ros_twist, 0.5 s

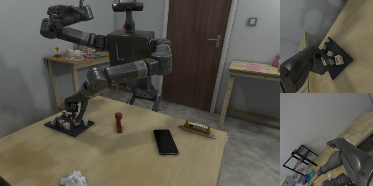R 512 -101 486, 72 68 -13, 69 -72 3, 96, tips 15 -12 123, 21 106 124, 4 106 125, -13 107 122, -28 104 102. L 630 -6 51, 30 -8 -95, 26 97 0, 6, tips 15 -31 124, 16 -60 125, 7 -44 65, -10 -41 57, -21 -41 52. Camera 1159 486 439, -87 -32 -36, -36 93 3

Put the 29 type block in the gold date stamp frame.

right_twist: {linear: {x: 0.000, y: -0.001, z: 0.000}, angular: {x: 0.00, y: 0.00, z: 0.00}}
right_gripper: {position: 0.096}
right_thumb: {thumb_x: 0.000, thumb_y: 0.000, thumb_z: 0.000}
right_index: {index_x: 0.000, index_y: 0.000, index_z: 0.000}
right_middle: {middle_x: 0.000, middle_y: 0.000, middle_z: 0.000}
right_ring: {ring_x: 0.000, ring_y: 0.000, ring_z: 0.000}
right_little: {little_x: 0.000, little_y: 0.000, little_z: 0.000}
left_twist: {linear: {x: -0.040, y: 0.098, z: 0.101}, angular: {x: -0.10, y: 0.02, z: 0.52}}
left_gripper: {position: 0.000}
left_thumb: {thumb_x: 0.002, thumb_y: 0.000, thumb_z: -0.001}
left_index: {index_x: 0.000, index_y: 0.000, index_z: 0.000}
left_middle: {middle_x: 0.000, middle_y: -0.002, middle_z: -0.004}
left_ring: {ring_x: -0.002, ring_y: -0.002, ring_z: -0.001}
left_little: {little_x: 0.000, little_y: -0.002, little_z: -0.002}
